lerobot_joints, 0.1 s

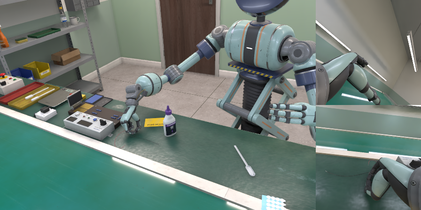R joints 53 24 -32 61 59 -62 13, 723 -180 756, -7 45 -89, 99 13 -1, 0, tips 18 38 106, 20 51 108, 6 44 65, -10 41 58. L joints 14 29 34 111 97 -57 25, 518 378 1043, 41 -91 -2, -82 -37 -43, 96, tips 15 12 123, 21 -106 124, 4 -106 125, -13 -107 122. Torso joints 270. Camera 1205 736 1488, -49 -72 -50, -79 61 -10
{"right_j1.pos": 53.0, "right_j2.pos": 23.5, "right_j3.pos": -32.2, "right_j4.pos": 61.4, "right_j5.pos": 59.1, "right_j6.pos": -61.7, "right_j7.pos": 12.9, "right_grip.pos": 0, "right_thumb_x.pos": 17.8, "right_thumb_y.pos": 38.2, "right_thumb_z.pos": 106.5, "right_index_x.pos": 19.5, "right_index_y.pos": 50.9, "right_index_z.pos": 108.0, "right_middle_x.pos": 6.3, "right_middle_y.pos": 44.3, "right_middle_z.pos": 65.1, "right_ring_x.pos": -9.9, "right_ring_y.pos": 41.4, "right_ring_z.pos": 58.0, "left_j1.pos": 13.8, "left_j2.pos": 28.7, "left_j3.pos": 34.1, "left_j4.pos": 110.9, "left_j5.pos": 96.8, "left_j6.pos": -56.7, "left_j7.pos": 25.2, "left_grip.pos": 100, "left_thumb_x.pos": 15.0, "left_thumb_y.pos": 11.9, "left_thumb_z.pos": 123.1, "left_index_x.pos": 21.1, "left_index_y.pos": -105.6, "left_index_z.pos": 124.2, "left_middle_x.pos": 4.0, "left_middle_y.pos": -106.2, "left_middle_z.pos": 125.3, "left_ring_x.pos": -12.6, "left_ring_y.pos": -106.9, "left_ring_z.pos": 121.5, "t1.pos": 270.3}

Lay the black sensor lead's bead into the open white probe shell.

{"right_j1.pos": 53.6, "right_j2.pos": 23.8, "right_j3.pos": -32.1, "right_j4.pos": 62.2, "right_j5.pos": 59.1, "right_j6.pos": -62.5, "right_j7.pos": 13.5, "right_grip.pos": 0, "right_thumb_x.pos": 17.9, "right_thumb_y.pos": 40.2, "right_thumb_z.pos": 105.4, "right_index_x.pos": 19.7, "right_index_y.pos": 47.9, "right_index_z.pos": 106.0, "right_middle_x.pos": 6.3, "right_middle_y.pos": 43.7, "right_middle_z.pos": 66.8, "right_ring_x.pos": -9.8, "right_ring_y.pos": 42.4, "right_ring_z.pos": 58.4, "left_j1.pos": 13.8, "left_j2.pos": 28.7, "left_j3.pos": 34.1, "left_j4.pos": 110.9, "left_j5.pos": 96.7, "left_j6.pos": -56.7, "left_j7.pos": 25.2, "left_grip.pos": 100, "left_thumb_x.pos": 15.0, "left_thumb_y.pos": 11.9, "left_thumb_z.pos": 123.1, "left_index_x.pos": 21.1, "left_index_y.pos": -105.6, "left_index_z.pos": 124.2, "left_middle_x.pos": 4.0, "left_middle_y.pos": -106.2, "left_middle_z.pos": 125.3, "left_ring_x.pos": -12.6, "left_ring_y.pos": -106.9, "left_ring_z.pos": 121.5, "t1.pos": 270.3}
